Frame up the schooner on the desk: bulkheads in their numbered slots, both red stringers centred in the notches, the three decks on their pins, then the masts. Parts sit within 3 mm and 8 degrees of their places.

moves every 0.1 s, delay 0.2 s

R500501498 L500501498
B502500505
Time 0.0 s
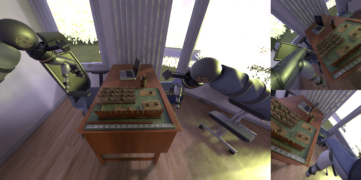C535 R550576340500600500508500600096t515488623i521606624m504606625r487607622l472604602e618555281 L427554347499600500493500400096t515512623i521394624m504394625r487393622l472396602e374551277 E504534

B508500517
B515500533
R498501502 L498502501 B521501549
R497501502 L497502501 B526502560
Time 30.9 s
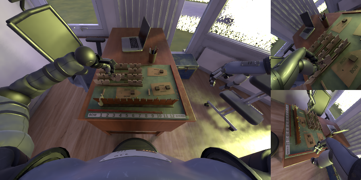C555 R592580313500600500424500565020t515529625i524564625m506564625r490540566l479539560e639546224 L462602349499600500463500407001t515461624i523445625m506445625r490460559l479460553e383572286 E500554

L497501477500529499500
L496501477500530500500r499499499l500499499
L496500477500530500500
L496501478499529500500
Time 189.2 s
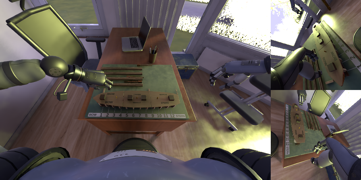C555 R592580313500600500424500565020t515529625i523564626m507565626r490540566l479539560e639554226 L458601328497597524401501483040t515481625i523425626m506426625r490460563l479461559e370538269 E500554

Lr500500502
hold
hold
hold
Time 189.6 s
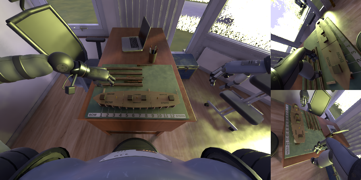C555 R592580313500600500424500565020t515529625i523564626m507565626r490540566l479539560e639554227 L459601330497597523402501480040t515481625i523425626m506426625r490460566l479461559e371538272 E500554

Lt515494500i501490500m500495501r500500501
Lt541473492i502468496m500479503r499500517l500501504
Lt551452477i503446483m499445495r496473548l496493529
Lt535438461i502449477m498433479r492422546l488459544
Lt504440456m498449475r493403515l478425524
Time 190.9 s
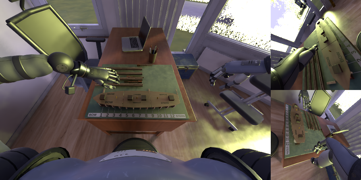C555 R592580313500600500424500565020t515529625i523564626m507565626r490540566l479539560e639554226 L459601330497597523402501480000t547423588i517426629m504441609r487433613l472426603e371538271 E500554

Lt487517495i500505499r501504481
Lt495506498i500503499r500501494l503500490
L501501500t497503499i500504499r500500496
L504504506499497500500l501499496
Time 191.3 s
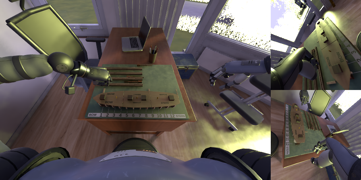C555 R592580313500600500424500565020t515529625i523564626m507565626r490540566l479539560e639554226 L459601330497597523402501480000t524453581i517448626m506457575r490460570l477462564e371538271 E500554

L508508515497492499500i500503499
L514514530494486499500i500501500e522494535
L519518542492481498500e533492545
L522521548492479497500
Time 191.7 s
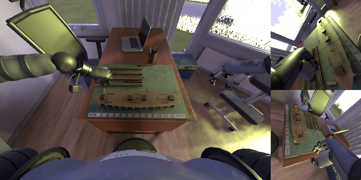C555 R592580313500600500424500565020t515529625i523564626m507565626r490540566l479539560e639554227 L461603335496598520404501472000t522456581i517453624m506457575r490460566l478461559e376536279 E500554

L523522549493478496500
L522523546493478496500
L518525542494480496500e537514534
L513530529496486496500e529517525
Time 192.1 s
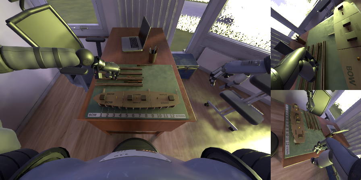C555 R592580313500600500424500565020t515529625i523564626m507565626r490540566l479539560e639554226 L470612355496600506417500444000t522456581i517452625m506457575r490460566l478461559e391537297 E500554

L507533515499492498500e519518516
L502527505500497499500e512516510
L500517500
L500509498
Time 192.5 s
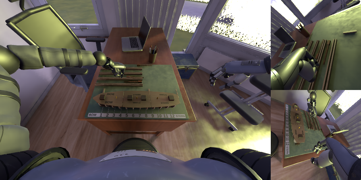C555 R592580313500600500424500565020t515529625i523564626m507565626r490540566l479539560e639554226 L475626366500600499428499430000t522456581i517452625m506457575r490460566l478461559e400543304 E500554

hold
hold
L500500498
hold
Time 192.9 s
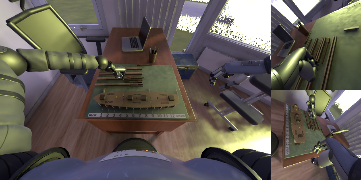C555 R592580313500600500424500565020t515529625i523564626m507565626r490540566l479539560e639554226 L475628366500600500428500430000t522456581i517452625m506457575r490460566l478461559e400544304 E500554

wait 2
L500509498
L499517498
L499518497
L500513498
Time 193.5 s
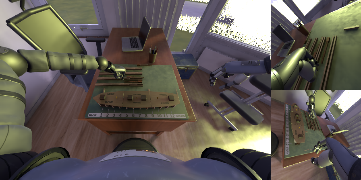C555 R592580313500600500424500565020t515529625i523564626m507565626r490540566l479539560e639554226 L475632366500600499428500430000t522456581i517452625m506457575r490460566l478461559e400546305 E500554

L500507498
L502502498
L507502498
L514502498
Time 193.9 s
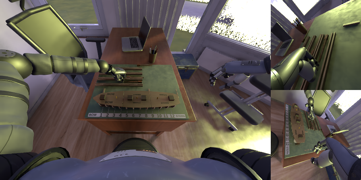C555 R592580313500600500424500565020t515529625i523564626m507565626r490540566l479539560e639554226 L475635366500600500428500430000t522456581i517453624m506457575r490460566l478461559e401548305 E500554

L519501498
L521501497e517501509
L522501497e518501509
L521501498e520503510
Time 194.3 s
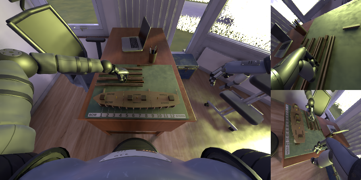C555 R592580313500600500424500565020t515529625i523564626m507565626r490540566l479539560e639554226 L482634366500600499428500430000t522456581i517453624m506457575r490460566l478461559e406548308 E500554

L518501498
L514500498i500498501
L507493498
L500485498
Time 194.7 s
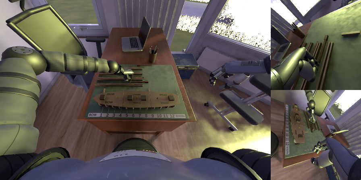C555 R592580313500600500424500565020t515529625i523564626m507565626r490540566l479539560e639554226 L490635366500600499428500430000t522456581i517452624m506457575r490460566l478461559e411548310 E500554

L497482498
L498485498i499500500
L500492498
hold
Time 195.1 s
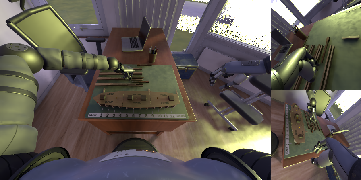C555 R592580313500600500424500565020t515529625i523564626m507565626r490540566l479539560e639554226 L489628366500600500428500430000t521456581i517452625m506457575r490460566l478461559e410545310 E500554

hold
hold
hold
L495496504
L489492512
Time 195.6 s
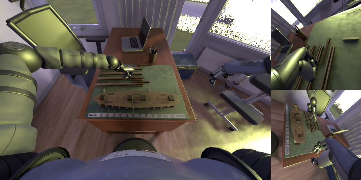C555 R592580313500600500424500565020t515529625i523564626m507565626r490540566l479539560e639554226 L489627366500600500428500430000t521456581i517452625m506457575r490460566l478461559e410544310 E500554

L480493523
L474499529
L480507522
L491511510
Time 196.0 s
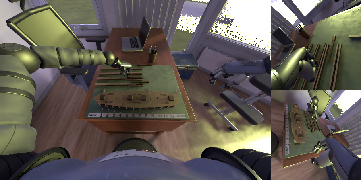C555 R592580313500600500424500565020t515529625i523564626m507565626r490540566l479539560e639554226 L481625375500600499428500430000t521456581i517452625m506457575r490460566l478461559e407547309 E500554

L498508502
hold
hold
hold
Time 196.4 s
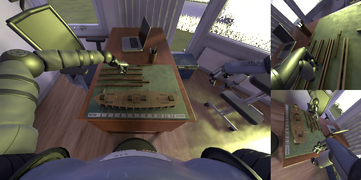C555 R592580313500600500424500565020t515529625i523564626m507565626r490540566l479539560e639554226 L479628378500600499428500430000t521456581i517452625m506457575r490460566l478461559e408550309 E500554

hold
L501505498e506504503
L502510497e508506505
L502514497
L501514498
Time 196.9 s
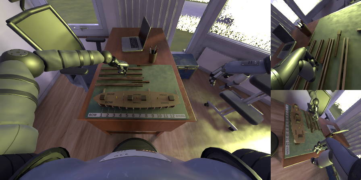C555 R592580313500600500424500565020t515529625i523564626m507565626r490540566l479539560e639554226 L479630378500600500428500430000t521456581i517452625m506457575r490460566l478461559e409550309 E500554

L500511499
L500507498
L500503498
L501501498
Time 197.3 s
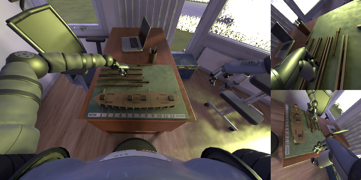C555 R592580313500600500424500565020t515529625i523564626m507565626r490540566l479539560e639554226 L479634378500600499428500430000t521456581i517452625m506457575r490460566l478461559e409553310 E500554

L508501498
L516501497
L521501497
L523501498i500499500
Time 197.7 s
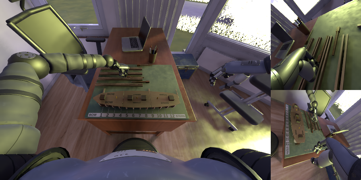C555 R592580313500600500424500565020t515529625i523564626m507565626r490540566l479539560e639554226 L483635378500600500428500430000t521456581i517453624m506457575r490460566l478461559e412553311 E500554

L524501498
L524501497e523502508
L520501497i500500501
L516501498i500498501
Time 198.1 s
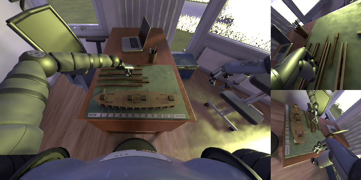C555 R592580313500600500424500565020t515529625i523564626m507565626r490540566l479539560e639554226 L491635378500600499428500430000t521456581i518454624m506457575r490460566l478461559e419552314 E500554

L510501498i500499500
Li499497501
Li499497501
hold
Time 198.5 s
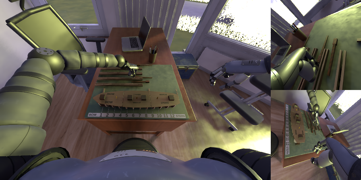C555 R592580313500600500424500565020t515529625i523564626m507565626r490540566l479539560e639554226 L497634378500600499428500430000t521456581i518455624m506457575r490460566l478461559e423552315 E500554

Li499496501
Li499496501
hold
Li499495502
hold
L500501497
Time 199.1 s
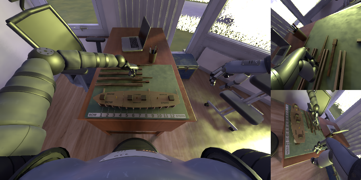C555 R592580313500600500424500565020t515529625i523564626m507565626r490540566l479539560e639554226 L497634378500600500428500430000t521456581i517454624m506457575r490460566l478461559e423552315 E500554

L501502497i499496501
L507502497i499496501
L514502497i499495501
L520502496i499494502
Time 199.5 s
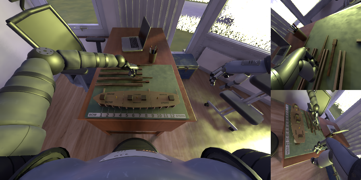C555 R592579313500600500424500565020t515529625i523564626m507565626r490540566l479539560e639554227 L497634378500600500428500430000t521456581i517452624m506457575r490460566l478461559e423551315 E500554

L522502497i499493502
L523502496i499493502
L523503496i500499500
L520503497i499500500e522504503
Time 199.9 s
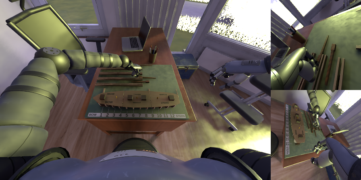C555 R592579313500600500424500565020t515529625i523564626m507565626r490540566l479539560e639554227 L505634377500600500428500430000t521456581i517449626m506457575r490460566l478461559e430552316 E500554

L516501497i500499500e518503502
L508493497i499498501
L501486497
L498482498i500501500
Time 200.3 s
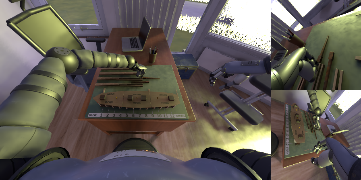C555 R592580313500600500424500565020t515529625i523564626m507565626r490540566l479539560e639554226 L513634377500600499428500430000t521456581i517451625m506457575r490460566l478461559e435552317 E500554

L498485498
L498491498
Li500501500
hold
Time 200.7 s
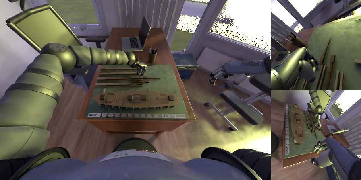C555 R592580313500600500424500565020t515529625i523564626m507565626r490540566l479539560e639554226 L512628377500600500428500430000t521456581i517451625m506457575r490460566l478461559e433548317 E500554

hold
hold
hold
L500490498
L500477498
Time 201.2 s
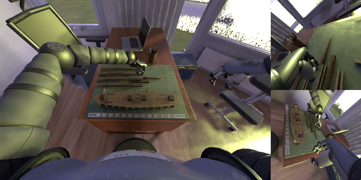C555 R592580313500600500424500565020t515529625i523564626m507565626r490540566l479539560e639554226 L512627377500600499428500430000t521456581i517452625m506457575r490460566l478461559e433548317 E500554

L500464498
L501459498e499482498
L500466498
L500479498
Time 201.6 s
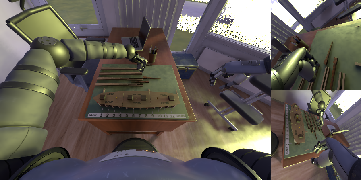C555 R592580313500600500424500565020t515529625i523564626m507565626r490540566l479539560e639554226 L512614377500600500428500430000t521456581i517452625m506457575r490460566l478461559e431541316 E500554

L500491498
hold
L500500498
hold
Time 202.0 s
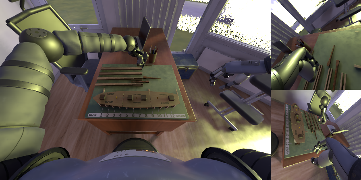C555 R592580313500600500424500565020t515529625i523564626m507565626r490540566l479539560e639554226 L512608377500600500428500430000t521456581i517452625m506457575r490460566l478461559e430538315 E500554

hold
R500500499 L500500499
Re501503510 Le504508501
Re501509512 L500500498e503511500
Re501512513 Le502513500
Re501511513 Le502513500
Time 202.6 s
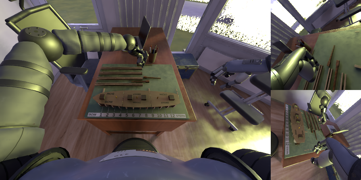C555 R592577313500600500424500565020t515529625i523564626m507565626r490540566l479539560e639553227 L512605377500600499428500430000t521456581i517452625m506457575r490460566l478461559e431536315 E500554

R500500499e501509512 Le502513500
Re501506510 L499501498
hold
hold
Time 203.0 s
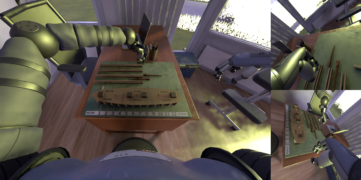C555 R592571313500600500424500565020t515529625i523564626m507565626r490540566l479539560e639552229 L512599377500600500428500430000t521456581i517452625m506457575r490460566l478461559e430533314 E500554

hold
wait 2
Rt500497500i500505501m499497498
Rt500486502i499517503m499487489
Rt500474501i498531501m499479471
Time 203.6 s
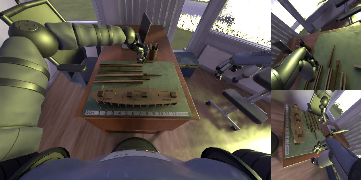C555 R592571313500600500424500565020t515529625i523564626m507565625r490540566l479539560e639552229 L512599377500600500428500430000t521456581i517452625m506457575r490460566l478461559e430533314 E500554

Rt500469500i495532498m500484462
Rt500473497i495524496m501494464
Rt500483497i494512496m501499479
hold
